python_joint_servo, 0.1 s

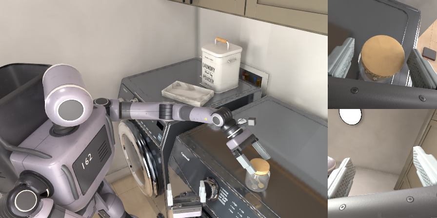R joints 37 -12 -29 47 9 95 -99, 491 -44 127, 1 -1 100, 94 34 -1, 94. L joints 79 23 -58 61 -112 54 -1, 716 137 106, 69 -43 -58, -53 -85 1, 86. Torso joints 372. Camera 614 -565 768, -27 80 -54, 96 27 -7
right.servo_j([0.648, -0.212, -0.502, 0.816, 0.156, 1.654, -1.733])
right.gripper.move(0.094)
left.servo_j([1.387, 0.407, -1.020, 1.061, -1.948, 0.940, -0.010])
left.gripper.move(0.086)
torso.move(0.372)

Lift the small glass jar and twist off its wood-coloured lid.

left.servo_j([1.384, 0.399, -1.023, 1.052, -1.952, 0.932, -0.010])
